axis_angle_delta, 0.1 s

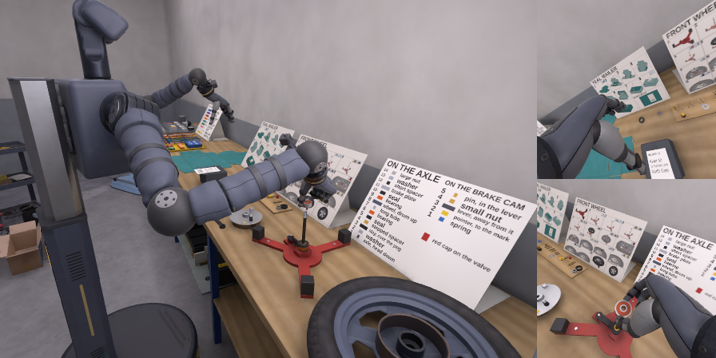R 414 -528 188, 2 43 -90, 100 -2 1, 16, tips 15 26 124, 16 70 125, 6 45 63, -10 43 56, -22 42 51. L 573 148 319, 0 0 -100, -100 0 0, 96, tips 15 12 123, 21 -106 124, 4 -106 125, -13 -107 122, -28 -104 102. Base. Camera -177 -1019 523, 63 70 -34, 75 -66 2

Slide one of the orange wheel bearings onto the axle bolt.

right position: -0.2 -2.4 -0.6; rotation: -0.64 0.64 -0.42 0.7; gripper: 0.1; thumb: 0.1 1.4 -0.3; index: 0.2 -1.4 -0.3; middle: 0.0 0.0 0.0; ring: 0.0 0.0 0.0; little: 0.0 0.0 0.0
left position: 0.0 0.0 0.0
